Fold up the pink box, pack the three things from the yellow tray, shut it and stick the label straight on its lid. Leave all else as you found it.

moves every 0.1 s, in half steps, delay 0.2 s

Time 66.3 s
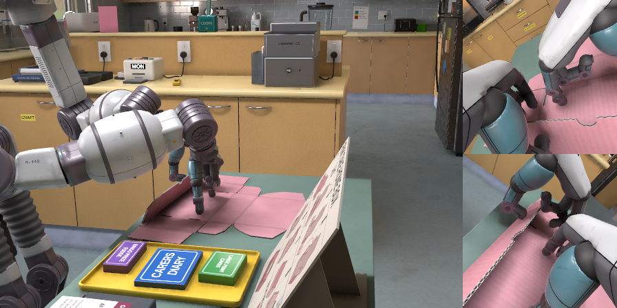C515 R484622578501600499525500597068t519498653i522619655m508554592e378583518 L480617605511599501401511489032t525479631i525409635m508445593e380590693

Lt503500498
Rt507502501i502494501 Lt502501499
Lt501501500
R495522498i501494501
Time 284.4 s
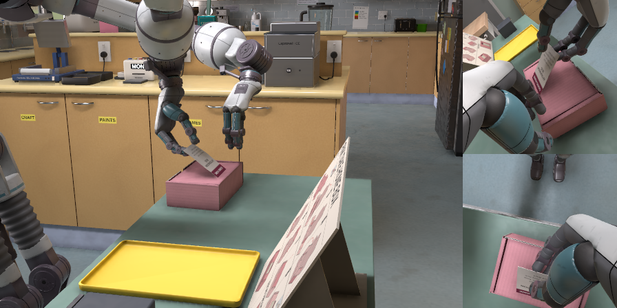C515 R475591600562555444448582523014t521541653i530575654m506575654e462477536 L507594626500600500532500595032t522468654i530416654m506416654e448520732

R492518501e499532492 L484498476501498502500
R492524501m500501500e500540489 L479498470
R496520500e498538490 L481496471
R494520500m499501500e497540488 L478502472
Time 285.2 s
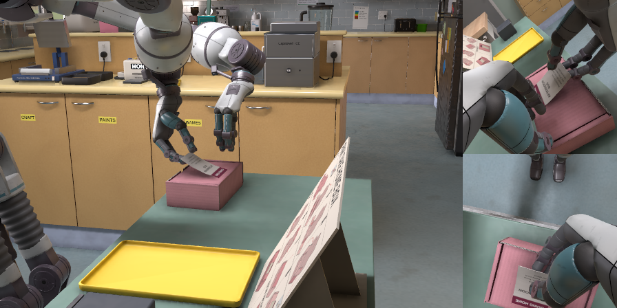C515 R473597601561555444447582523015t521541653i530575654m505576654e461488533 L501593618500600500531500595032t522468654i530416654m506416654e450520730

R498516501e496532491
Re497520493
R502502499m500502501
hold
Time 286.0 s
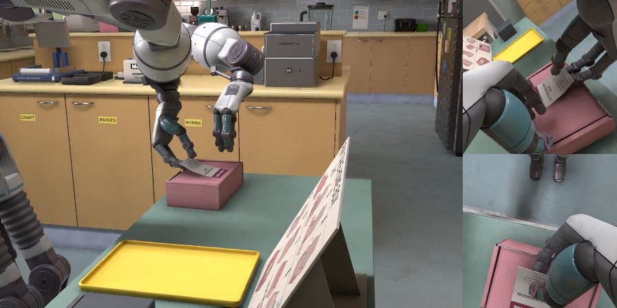C515 R473601601561556444447582523013t521541653i530575654m506573654e460496530 L501594617499600500531500595032t522468654i530416654m506416654e450520730

R503494497m500504501 L469514426499500498500e519516462
Rm500503501 L469516431e517516463
Rm500501501 L473520440e515518463
L482528462e507518475
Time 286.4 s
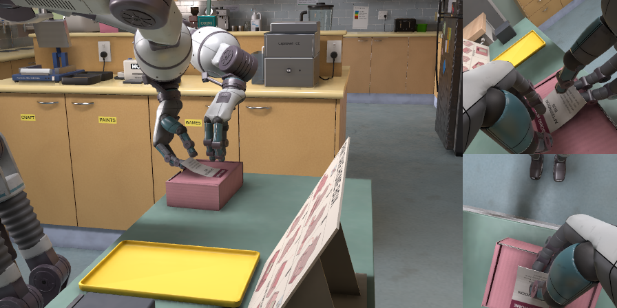C515 R473600600561555444447582523015t521541653i530575654m506577655e460496530 L494597601500600500531500595032t522468654i530416654m506416654e454523722

Rm500499500 L494530485
L499526498
Rm499498500 L498518501
L498514501
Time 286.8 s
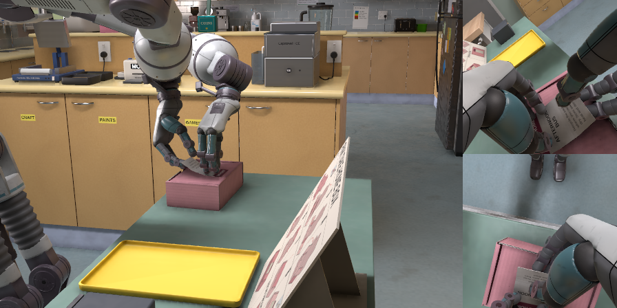C515 R473600600562555444448582523016t521541653i530575654m506577655e460496530 L491602594500600500531500595032t522468654i530416654m506416654e456526717

L498514501
Rm500498499 L498516501t500500499
hold
Rm501497498 Li500498501
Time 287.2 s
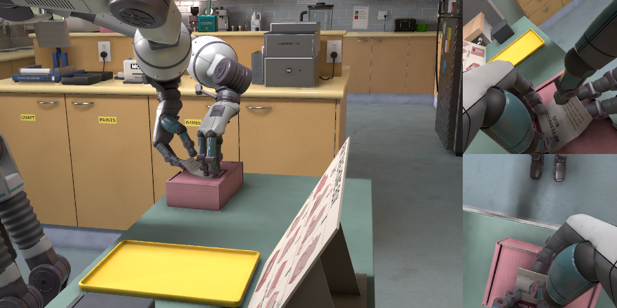C515 R473600600562555444448582523015t521541653i530575654m505577656e460496530 L491604594500600500531500595032t522469654i530417654m506416654e456527716

Lt500498500
Rm500500499 Lt500497500i500499500
Rm500501500 Lt500494499i500502499m500501500
Lt501491499i500505499m500502500
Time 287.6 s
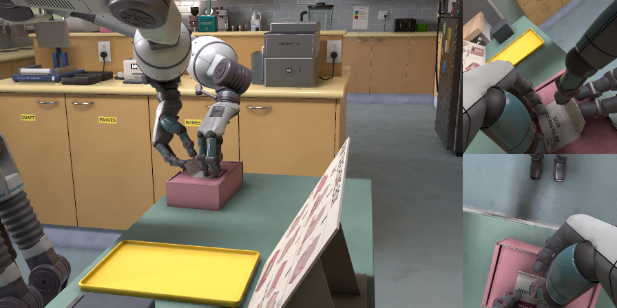C515 R473600600562555444447582523014t521541653i530575654m506574654e460496530 L491604594500600500531500595033t522469653i530417654m506416654e456527716

R504500498
Lm500502500
R504498498
Lt500495499i500498500
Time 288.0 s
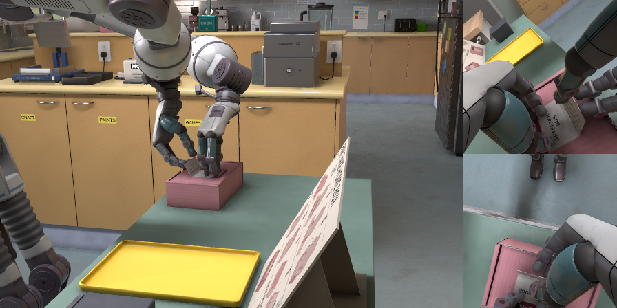C515 R473600600562555444447582523015t521541653i530575654m506575654e460496530 L491604594501600501531499595028t522467653i530421653m506417654e456527716

Lt500497499m500499500
R497500499 Lt500498500i500497501
R492500501 Lt500499500i500497501
R486498504
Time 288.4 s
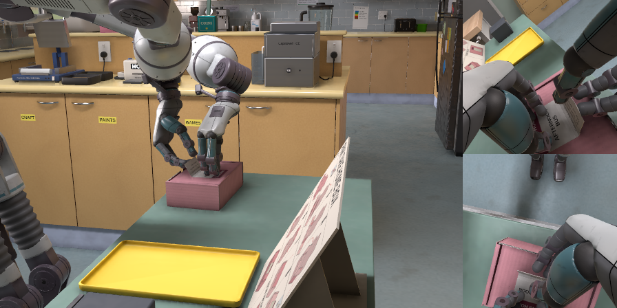C515 R473599600562555444448582523015t521541653i530575654m506575654e460496530 L491604594501600501531499595028t522467653i530420653m506418653e456527716

R485498506 Lt500499500m500499501
R483496507
R479496507 Lt500499500
R475492508
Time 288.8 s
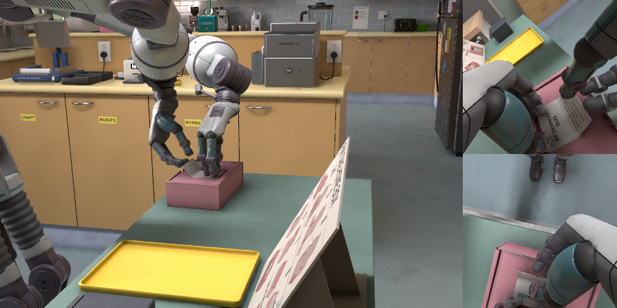C515 R470599601562555444448582523015t521541653i530575654m506575654e460496530 L491604594501600501531499595029t522468653i530419654m506417654e456527716

R472490510
R477492507 Lt500499500
hold
R500500500500500500500
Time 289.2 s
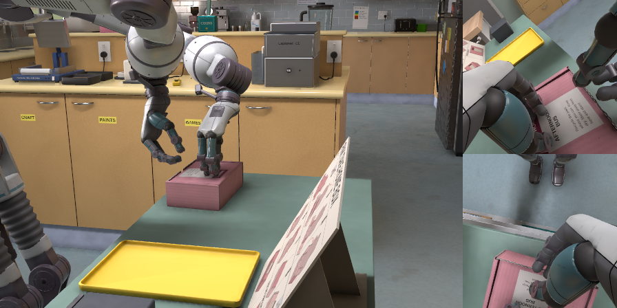C515 R465597603562555444448582523015t521541653i530575654m506575654e460496532 L491604594501600501531499595030t522468653i530419654m506418654e456527716

hold
hold
R479486465 L500500500
R458474431500498500500t500498500i500502500m500503500e479506418 L496488502
R456470410504490498500t500494500i500506500m500506500e466504388 L486482504i500498500
